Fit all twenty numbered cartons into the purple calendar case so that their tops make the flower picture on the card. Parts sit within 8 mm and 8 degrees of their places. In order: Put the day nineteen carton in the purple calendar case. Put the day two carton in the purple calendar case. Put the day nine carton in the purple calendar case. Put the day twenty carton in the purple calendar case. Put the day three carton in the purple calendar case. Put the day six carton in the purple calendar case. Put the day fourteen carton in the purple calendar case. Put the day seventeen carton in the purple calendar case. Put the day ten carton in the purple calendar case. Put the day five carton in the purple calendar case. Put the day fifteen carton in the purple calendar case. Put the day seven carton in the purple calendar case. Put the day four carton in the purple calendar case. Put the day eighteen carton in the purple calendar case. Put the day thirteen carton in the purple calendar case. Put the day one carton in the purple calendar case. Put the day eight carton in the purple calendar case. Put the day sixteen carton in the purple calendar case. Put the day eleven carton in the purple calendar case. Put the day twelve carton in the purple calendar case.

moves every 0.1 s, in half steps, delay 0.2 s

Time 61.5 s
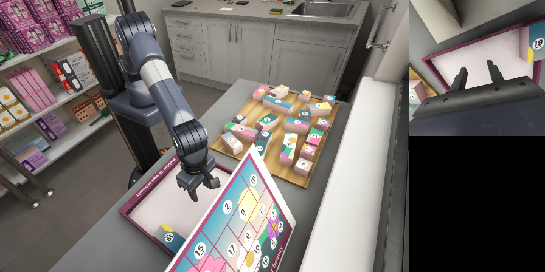C544 R489646348499600500438500421048e451544411

R573498606500502500500
R573498606500504500500
R574498604
R575498606502502498500
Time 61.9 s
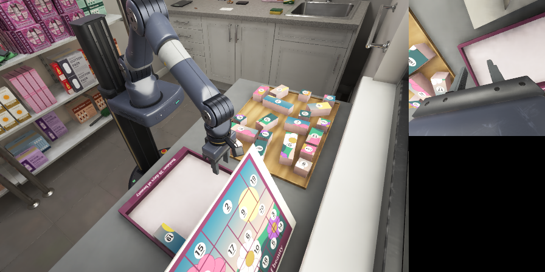C544 R503646368499600500437499423048e459539423

R575500606502504500500
R573500606
R574500604500502498500
R574500604500504498500
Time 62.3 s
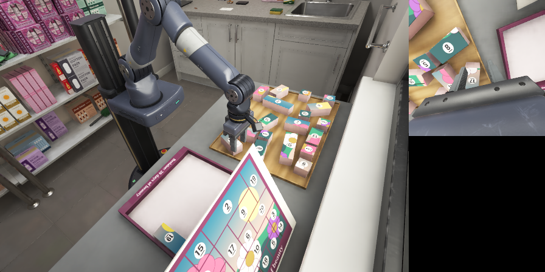C544 R520646391499600500434499425048e467537434

R574500604
R575502606502502500500
R574502604502502498500
R572502603500504498500
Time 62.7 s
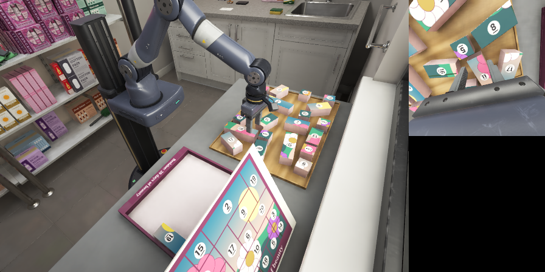C544 R537646414499600500433499426048e476540445

R573502606
R572504603500502500500
R572506603
R567508597502502498500
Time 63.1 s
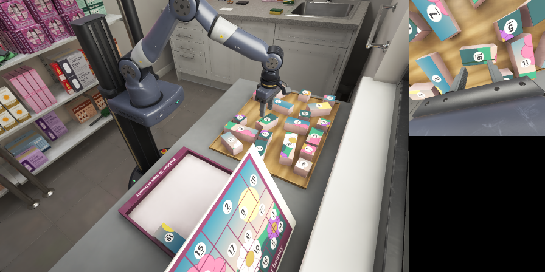C544 R553647436499600500431499427048e485546456

R550506573
R536506551500502498500
R516502525
hold
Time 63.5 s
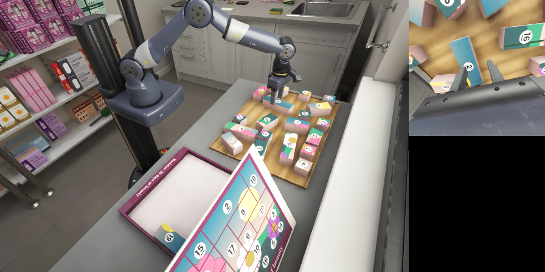C544 R567649454499600500430499428048e492554464

hold
hold
hold
hold
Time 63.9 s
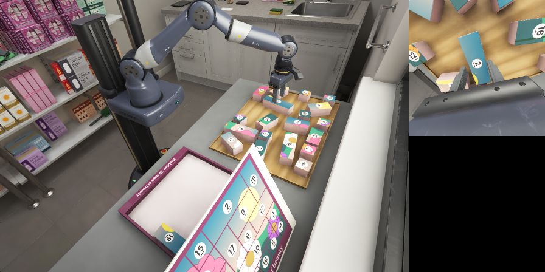C544 R568649457499600500430499429048e492554464

hold
hold
hold
R496498497
R497498495
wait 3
